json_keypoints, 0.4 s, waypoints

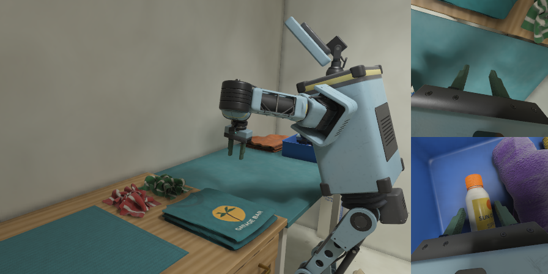R 369 -588 824, -1 -48 -88, -100 1 0, 66. L 375 260 985, 11 -5 -99, 99 1 11, 46. Base. Camera -336 1374 1381, 60 -76 -24, -78 -62 2
{"right": {"points": [370.1, -530.5, 929.3, 412.4, -588.5, 824.0, 326.6, -587.9, 824.2]}, "left": {"points": [361.7, 266.7, 1103.7, 407.4, 260.9, 988.1, 341.7, 260.1, 981.0]}, "base": [0.0, 0.0, 0.000]}

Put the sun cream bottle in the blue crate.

{"right": {"points": [370.6, -522.0, 975.0, 414.2, -580.0, 869.7, 325.4, -579.4, 870.0]}, "left": {"points": [361.4, 266.7, 1103.9, 407.2, 260.9, 988.2, 341.4, 260.0, 981.2]}, "base": [-0.1, 0.0, 0.000]}
